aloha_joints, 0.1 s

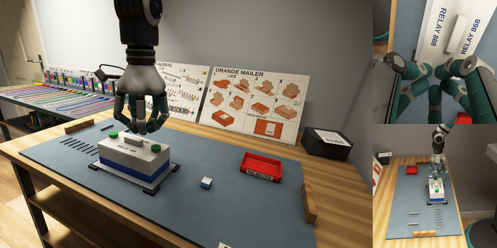R joints 8 26 116 0 38 42, 530 -65 156, 0 0 -100, 64 -77 0, 17, tips 0 -19 142, 15 -5 141, 9 13 141, -9 13 141, -15 -5 141. Torso joints 796. Base. Camera 166 -254 338, 90 21 -38, 25 -97 5
[0.139, 0.458, 2.018, 0.001, 0.661, 0.733, 0.11, 0.000, -0.019, 0.142, 0.015, -0.005, 0.141, 0.009, 0.013, 0.141, -0.009, 0.013, 0.141, -0.015, -0.005, 0.141, 0.796, 0.000, 0.000, 0.000]

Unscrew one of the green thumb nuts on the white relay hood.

[0.151, 0.476, 2.002, -0.002, 0.661, 1.172, 0.13, 0.000, -0.022, 0.145, 0.019, -0.006, 0.144, 0.011, 0.016, 0.144, -0.011, 0.016, 0.144, -0.019, -0.006, 0.144, 0.796, 0.000, 0.000, 0.000]
